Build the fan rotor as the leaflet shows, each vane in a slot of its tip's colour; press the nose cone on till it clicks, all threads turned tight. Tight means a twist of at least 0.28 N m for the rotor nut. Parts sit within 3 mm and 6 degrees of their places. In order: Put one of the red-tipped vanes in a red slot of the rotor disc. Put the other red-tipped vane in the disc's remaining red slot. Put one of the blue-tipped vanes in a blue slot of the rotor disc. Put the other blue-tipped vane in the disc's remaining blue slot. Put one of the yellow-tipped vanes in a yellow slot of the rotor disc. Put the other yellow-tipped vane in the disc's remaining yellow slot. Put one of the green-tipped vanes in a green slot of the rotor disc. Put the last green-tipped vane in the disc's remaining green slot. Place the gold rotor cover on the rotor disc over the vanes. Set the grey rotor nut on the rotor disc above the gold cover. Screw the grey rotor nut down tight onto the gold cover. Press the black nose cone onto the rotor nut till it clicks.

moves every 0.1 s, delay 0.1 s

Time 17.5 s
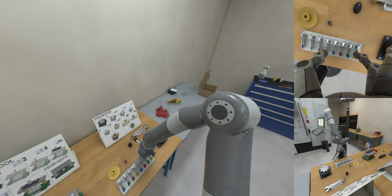C533 R491691346482598512558501581075t500442676i530625657m500540678r470625657e554545300

R498513500491507488500t500511500m500488500
R499512500493505491500t500512500m500488500e489517522
R499511501495503494500t500512500m500488500e496515518
R500510501498502497500t500512500m500488500e497511512
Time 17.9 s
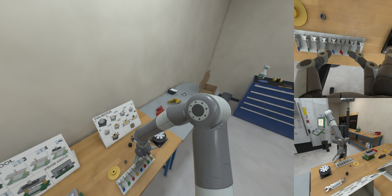C533 R491697346498600502566500575048t500454676i530625657m500526678r470625657e547551309

R500508499t500512500m500495500
R500506499500500500500t500512500m500495500
R500504500t500512500m500497500
R500503501t500512500
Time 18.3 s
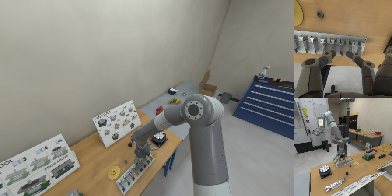C533 R491700346500600500567500575027t500468676i530625657m500518678r470625657e546555313

R500502500t500512500
Rt500504499i500499501m500493498r500499501
R500501500t500513495i500495505m500478490r500495505
Rt500502499i500501500m500497499r500501500
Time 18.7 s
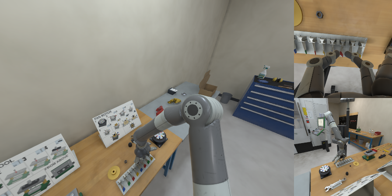C533 R491701346500600500567500575011t500478676i530624657m500513677r470624657e545555314

Rt500511497i500497503m500490496r500497503
Rt500500502i500502498m500512505r500502498
hold
hold
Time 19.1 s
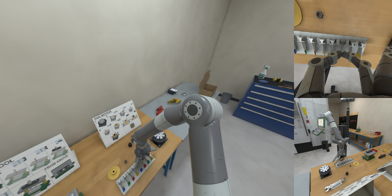C533 R491701346500600500567500575000t500485674i530622659m500506675r470622659e545556314

R500504499i500504497r500504497
R500509499
R499514499i500502498r500502498
R499517499i500501499r500501499
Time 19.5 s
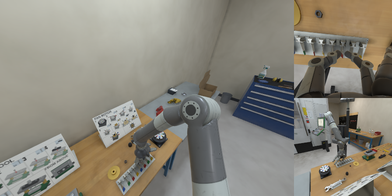C533 R491704346500600500566500575009t500483676i530624657m500515678r470624657e545557315

R500517500
R500514500
R501509500
R501505499
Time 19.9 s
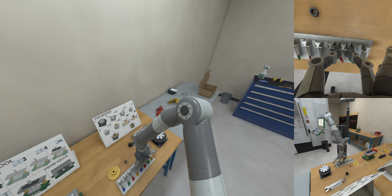C533 R491710346500600500567500575009t500482676i530625657m500515678r470625657e542561319

hold
R500500500
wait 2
Rt500504500m500496500
Rm500495500
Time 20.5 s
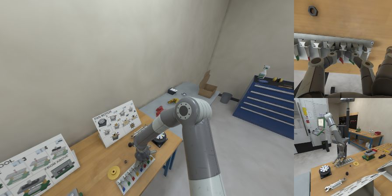C533 R491711346500600500567500575009t500483676i530625657m500515678r470625657e542561319

Rt500505500m500495500
Rt500505500m500495500
Rt500501500m500498499
R500498500t500506497i500497503m500489495r500497503
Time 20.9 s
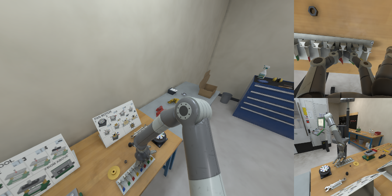C533 R491711346500600500567500575001t500487676i530625657m500511679r470625657e542561319

R500496500t500511494i500493506m500480490r500493506
R500491500t500516492i500493506m500474486
R501484501i500492506m500476487r500492506
R505473507500498499500i500492506m500476487r500492506
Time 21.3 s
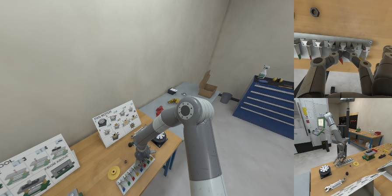C533 R491708346500600500567500575000t500488675i530619662m500509677r470619662e543560318

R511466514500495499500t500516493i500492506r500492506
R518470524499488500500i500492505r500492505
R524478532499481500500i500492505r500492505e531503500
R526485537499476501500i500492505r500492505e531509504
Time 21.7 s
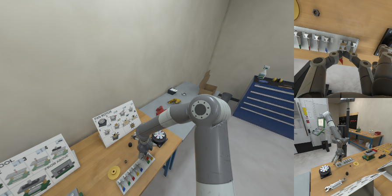C533 R497695354500600501556499583000t500488675i530609669m500509677r470609669e551556314

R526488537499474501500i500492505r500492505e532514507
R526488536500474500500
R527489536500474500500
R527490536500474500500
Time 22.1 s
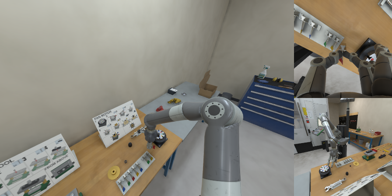C533 R508689370499600500519500598000t500488675i530600674m500509677r470601674e565561316

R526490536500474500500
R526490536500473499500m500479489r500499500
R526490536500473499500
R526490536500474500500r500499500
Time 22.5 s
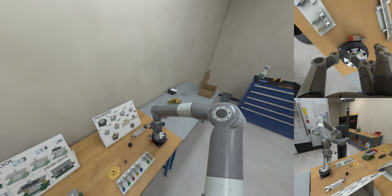C533 R520685387500600499477501597000t500490675i530600675m500506676r470599675e577570320

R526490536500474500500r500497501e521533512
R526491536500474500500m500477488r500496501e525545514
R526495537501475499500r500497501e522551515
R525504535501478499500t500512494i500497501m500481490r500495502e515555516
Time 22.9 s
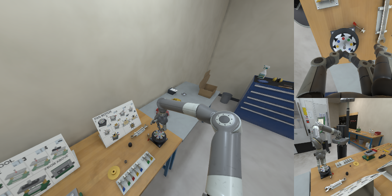C533 R531680403499600498441501581000t500490675i530600675m500506677r470595676e586585325

R521514531500482499500t500506497i500494503m500490495r500491504e508555514
R514521519500489499500t500499499i500493503m500499499e503541510
R505523508501495499500t500499500i500499500m500501500r500503499
R499516502t500499500i500506496r500513494
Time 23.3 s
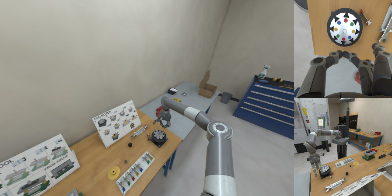C533 R539686413500600497424502565000t500488675i530595677m500507677r470588679e591608331

R498508500i500511494m500499500r500517492
Rt500503498i500513493m500495498r500515492
Rt500509496i500508496m500485493r500508495
Rt500515493i500501500m500478488r500500499
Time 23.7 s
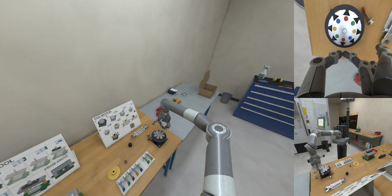C533 R539690414501600498424501564000t500488675i530605671m500508677r470605671e591610331

R500500500t500509496i500492505m500486493r500492505
R500499500t500504497i500492504m500492496r500492504
R499494500500501500500t500492500i500501499m500506500r500501500
R498487499500504500500t500470502i500514491m500531503r500515491
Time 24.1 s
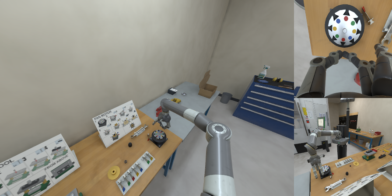C533 R539690414501600499424501565000t500488674i530600674m500507676r470599674e591610331

R493481498500514500500t500456502i500516490m500547503r500520487
R488479497500525500500t500461501i500516489m500542502r500516489
R485481496500533500500t500476499i500513490m500524499r500512490
R485486496500537500500t500490499
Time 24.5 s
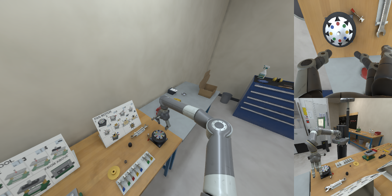C533 R536682413501600499445501583077t500449676i530618663m500550679r470619662e589603331

R485489496500539501500m500502499
R484491496500539501500t500499500
R483492496500538500500t500501500m500499500
R482493495500538500500
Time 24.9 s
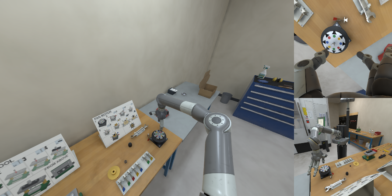C533 R528677411499600499502501600087t500444676i530624657m500554678r470624657e583592330

R482494495500538500500
R483495495500538500500m500499500
R483495496500538500500t500501500
R482496496500539500500
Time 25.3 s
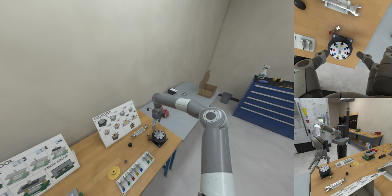C533 R522675409500600499551501586086t500444676i530624657m500554678r470624657e575583329

R482499495500539500500
R482502495501538500500m500499500
R483505496501538500500
R484507496500538500500e484495501
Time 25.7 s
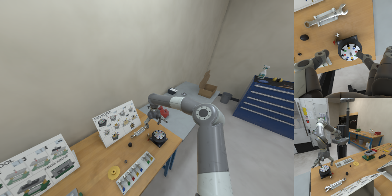C533 R513675407500600500594500534085t500445676i530624657m500553678r470624656e566577328

R486511496500538500500e494505505
R488514497500538500500e503514508
R491516498500538500500e508519509
R493517498500538500500e508519509
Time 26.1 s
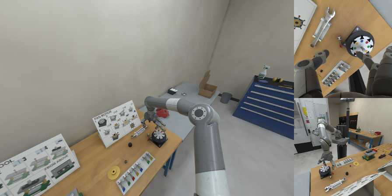C533 R507680405500600500597500475085t500445676i530624657m500553678r470624656e562578330

R494517498500539500500e500511506
R495518498500539500500e497509505
R495518499500538500500e495506504
R497519499500538500500e495506504
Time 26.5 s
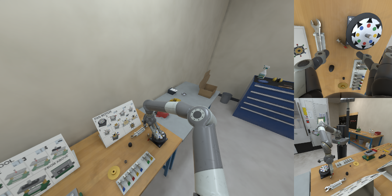C533 R504688405500600500566500425085t500445676i530624657m500553678r470624656e563584333

R497520499500537500500e496507504
R498522499500533500500e494506504
R499522500500524500500
R500521500500514500500
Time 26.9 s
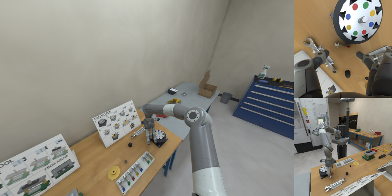C533 R503698405500600500518500402084t500445676i530624657m500553678r470624656e560587335

R500515500500506500500
R500507500
R500502499501500500500
hold
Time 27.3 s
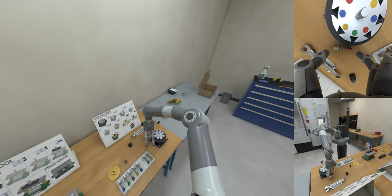C533 R503703405500600499509499400084t500445676i530624657m500553678r470624656e559590336

hold
hold
R501504500
R501508500
R500513500500501500500
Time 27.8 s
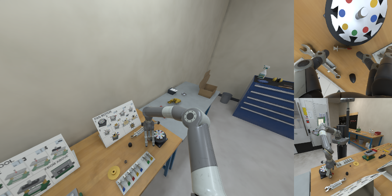C533 R503704404500600500509500400084t500445676i530624657m500553678r470624656e559590336

R500516499
R500516499
R500513500
R500509500
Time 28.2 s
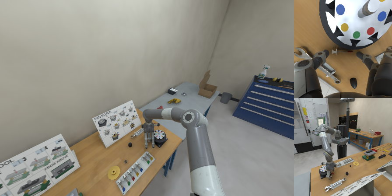C533 R503710404500600500508500400084t500445676i530624657m500553678r470624656e558593338

R500505500
hold
hold
hold
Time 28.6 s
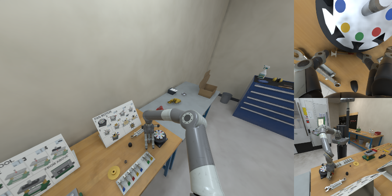C533 R503713404500600500508500400084t500445676i530624657m500553678r470624656e558595338

Rt500505500m500495500
hold
Rt500505500m500495500
Rt500505500m500495500
Rt500505500m500495500
Rt500505500m500495500
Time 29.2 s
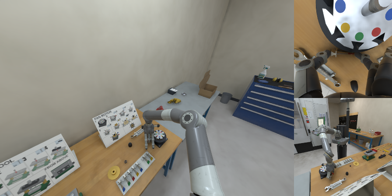C533 R503713404500600500508500400074t500450676i530624657m500547678r470624656e558594338

Rt500505500m500495500
Rt500501500m500499500
Rt500502500m500495499r500499501
Rt500505499i500497503m500490498r500497503
Rt500508499i500492507m500487498r500494505
Ri500491508r500492506
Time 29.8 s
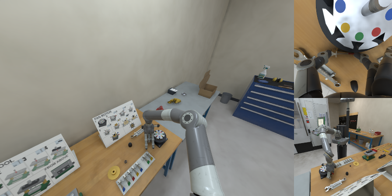C533 R503713404500600500508500400066t500453676i530624658m500543678r470624657e558594338

R500498499t500509499i500491507m500488498r500492506
R499496498i500491506m500488498r500492506
R496493495500502500500i500493505r500492505
R492491491500505500500i500492505r500492505
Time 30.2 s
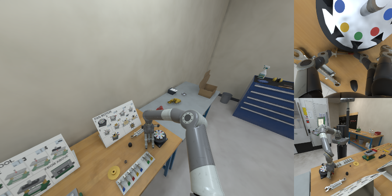C533 R503712404500600500508500400065t500454676i530613667m500542678r470615664e558594338

R490492487500511500500i500492505r500492505
R490496485500517500500
R490498484499521500500i500495502r500494504
R490499484499523500500i500497502r500493504e495492497
